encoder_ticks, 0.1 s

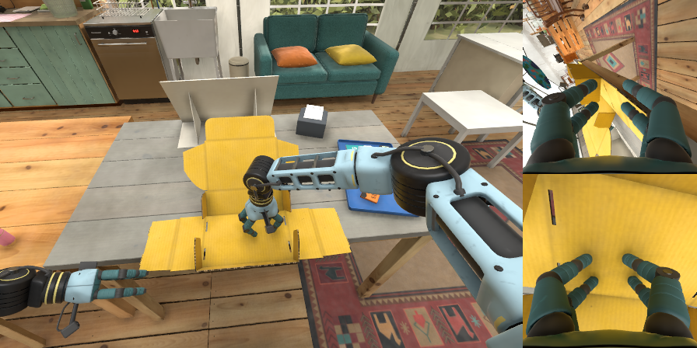R joints 85 14 -113 76 -89 65 144, 491 -42 797, 0 0 -100, -17 99 0, 39, tips 19 -31 130, 19 24 130, -19 35 130, -19 -25 130. L joints 39 83 -83 98 -18 51 33, 353 263 819, 13 -88 -46, 31 47 -82, 33, tips 19 25 131, 19 -24 131, -19 -24 131, -19 25 131. Torso joints 690. Base. Head -6 46. Camera 130 -6 1392, 69 -7 -72, -10 -99 0
3013,2210,764,2918,1030,2789,3682,39,19,-31,130,19,24,130,-19,35,130,-19,-25,130,2486,2995,1099,3161,1843,2632,2424,33,19,25,131,19,-24,131,-19,-24,131,-19,25,131,690,0,0,2048,1982,2570

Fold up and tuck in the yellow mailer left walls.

3002,2203,759,2904,1027,2784,3676,45,19,-31,131,19,30,131,-19,32,130,-19,-30,131,2325,2912,1094,3039,2171,2623,2130,33,19,25,132,19,-25,131,-19,-25,131,-19,24,131,689,0,0,2048,1983,2570
